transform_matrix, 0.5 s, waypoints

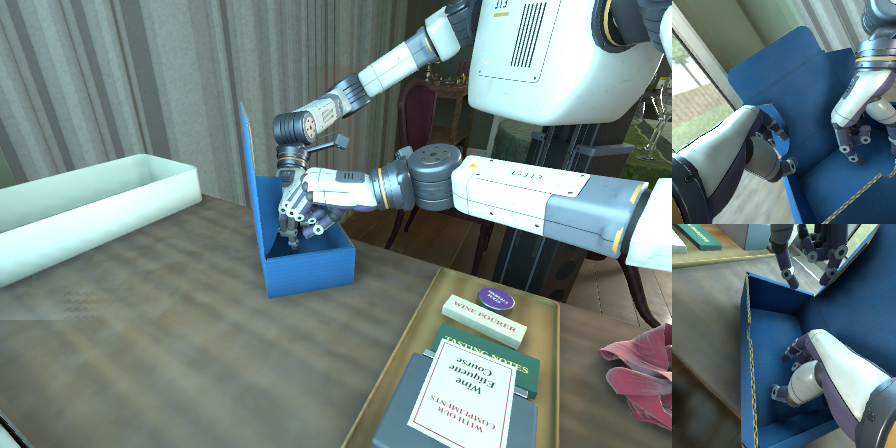R 523 -20 748, -12 7 -99, 52 85 0, 26, tips 15 19 125, 15 75 126, 7 44 74, -10 40 66, -21 39 60. L 549 98 845, 53 -28 -80, -77 23 -59, 19, tips 15 -23 124, 15 -69 125, 6 -43 75, -10 -40 66, -21 -39 60. Camera 632 576 1099, -26 -84 -47, -96 29 2
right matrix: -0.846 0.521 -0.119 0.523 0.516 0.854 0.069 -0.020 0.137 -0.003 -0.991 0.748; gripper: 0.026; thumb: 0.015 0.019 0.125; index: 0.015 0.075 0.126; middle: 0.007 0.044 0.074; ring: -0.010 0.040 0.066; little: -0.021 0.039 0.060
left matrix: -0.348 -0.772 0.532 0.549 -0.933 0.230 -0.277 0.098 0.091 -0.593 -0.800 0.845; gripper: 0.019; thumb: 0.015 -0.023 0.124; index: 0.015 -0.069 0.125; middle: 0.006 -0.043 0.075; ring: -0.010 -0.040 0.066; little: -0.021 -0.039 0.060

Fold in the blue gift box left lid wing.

right matrix: -0.849 0.513 -0.127 0.522 0.508 0.858 0.072 -0.022 0.146 -0.003 -0.989 0.730; gripper: 0.011; thumb: 0.009 0.028 0.123; index: 0.015 0.074 0.126
left matrix: -0.306 -0.687 0.659 0.588 -0.944 0.308 -0.117 0.084 -0.123 -0.658 -0.743 0.841; gripper: 0.020; index: 0.015 -0.072 0.125; middle: 0.006 -0.044 0.075; ring: -0.010 -0.040 0.065
